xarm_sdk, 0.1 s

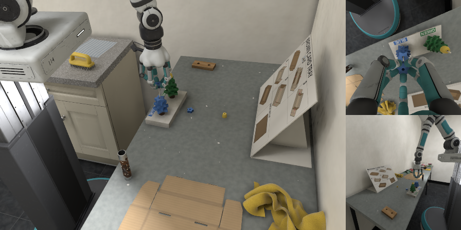R 384 197 969, 0 0 -100, 99 16 0, 20, tips 0 -18 145, 16 -6 146, 10 14 146, -11 15 145, -18 -6 145. Base. Camera 670 -678 1568, -20 74 -64, 98 21 -7
arm.set_servo_cartesian([384.5, 196.6, 969.2, -180.0, -0.1, 99.1])
arm.set_gripper_position(109)
arm.move_thumb(0.0, -18.1, 145.4)
arm.move_index(16.5, -5.6, 145.9)
arm.move_middle(10.5, 14.2, 145.6)
arm.move_ring(-11.1, 15.0, 145.3)
arm.move_little(-17.7, -6.2, 145.3)
base.move(0.0, 0.0, 0.0)

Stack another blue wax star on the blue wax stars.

arm.set_servo_cartesian([384.8, 196.2, 959.3, -180.2, -0.2, 99.1])
arm.set_gripper_position(29)
arm.move_thumb(0.0, -14.5, 143.6)
arm.move_index(11.1, -3.6, 143.4)
arm.move_middle(7.2, 8.4, 142.6)
arm.move_ring(-9.0, 12.0, 144.2)
arm.move_little(-12.7, -6.0, 143.3)
